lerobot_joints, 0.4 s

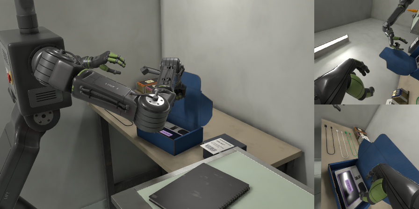R joints 59 49 -60 107 72 -64 6, 488 -144 968, -3 3 -100, 69 72 0, 23, tips 15 20 124, 15 74 125, 7 43 74, -10 40 66, -21 39 59. L joints -14 34 15 126 104 -36 -81, 436 222 1046, 80 -38 -47, -18 60 -78, 42, tips 15 -18 124, 24 -76 126, 6 -75 125, -10 -40 66, -21 -39 59. Torso joints 461. Base. Camera -165 -1206 1495, 45 81 -38, 87 -50 -3
{"right_j1.pos": 59.5, "right_j2.pos": 49.3, "right_j3.pos": -60.4, "right_j4.pos": 107.0, "right_j5.pos": 71.9, "right_j6.pos": -63.5, "right_j7.pos": 5.8, "right_grip.pos": 24, "right_thumb_x.pos": 15.3, "right_thumb_y.pos": 20.1, "right_thumb_z.pos": 124.2, "right_index_x.pos": 15.3, "right_index_y.pos": 73.6, "right_index_z.pos": 125.3, "right_middle_x.pos": 6.6, "right_middle_y.pos": 43.2, "right_middle_z.pos": 73.5, "right_ring_x.pos": -10.0, "right_ring_y.pos": 40.1, "right_ring_z.pos": 65.6, "right_little_x.pos": -21.4, "right_little_y.pos": 38.8, "right_little_z.pos": 59.3, "left_j1.pos": -14.0, "left_j2.pos": 33.9, "left_j3.pos": 15.3, "left_j4.pos": 125.9, "left_j5.pos": 104.4, "left_j6.pos": -35.8, "left_j7.pos": -80.7, "left_grip.pos": 44, "left_thumb_x.pos": 15.1, "left_thumb_y.pos": -18.4, "left_thumb_z.pos": 124.4, "left_index_x.pos": 23.8, "left_index_y.pos": -76.4, "left_index_z.pos": 125.7, "left_middle_x.pos": 5.8, "left_middle_y.pos": -75.1, "left_middle_z.pos": 125.4, "left_ring_x.pos": -9.9, "left_ring_y.pos": -39.9, "left_ring_z.pos": 66.3, "left_little_x.pos": -21.4, "left_little_y.pos": -39.2, "left_little_z.pos": 59.4, "t1.pos": 460.6, "forward.pos": 0.0, "left.pos": 0.0, "turn_left.pos": 0.0}

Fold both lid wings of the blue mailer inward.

{"right_j1.pos": 59.7, "right_j2.pos": 52.6, "right_j3.pos": -53.2, "right_j4.pos": 99.0, "right_j5.pos": 96.4, "right_j6.pos": -63.6, "right_j7.pos": -35.0, "right_grip.pos": 23, "right_thumb_x.pos": 14.8, "right_thumb_y.pos": 20.4, "right_thumb_z.pos": 124.2, "right_index_x.pos": 15.1, "right_index_y.pos": 73.0, "right_index_z.pos": 125.3, "right_middle_x.pos": 6.5, "right_middle_y.pos": 43.1, "right_middle_z.pos": 74.6, "right_ring_x.pos": -10.0, "right_ring_y.pos": 40.6, "right_ring_z.pos": 65.8, "right_little_x.pos": -21.0, "right_little_y.pos": 39.2, "right_little_z.pos": 59.5, "left_j1.pos": -4.5, "left_j2.pos": 32.9, "left_j3.pos": 3.7, "left_j4.pos": 127.8, "left_j5.pos": 91.8, "left_j6.pos": -23.7, "left_j7.pos": -64.0, "left_grip.pos": 37, "left_thumb_x.pos": 14.2, "left_thumb_y.pos": -18.0, "left_thumb_z.pos": 124.4, "left_index_x.pos": 23.8, "left_index_y.pos": -73.2, "left_index_z.pos": 125.7, "left_middle_x.pos": 5.8, "left_middle_y.pos": -73.5, "left_middle_z.pos": 125.4, "left_ring_x.pos": -9.9, "left_ring_y.pos": -40.9, "left_ring_z.pos": 66.3, "left_little_x.pos": -20.4, "left_little_y.pos": -39.2, "left_little_z.pos": 59.4, "t1.pos": 460.0, "forward.pos": 0.0, "left.pos": 0.1, "turn_left.pos": 0.0}
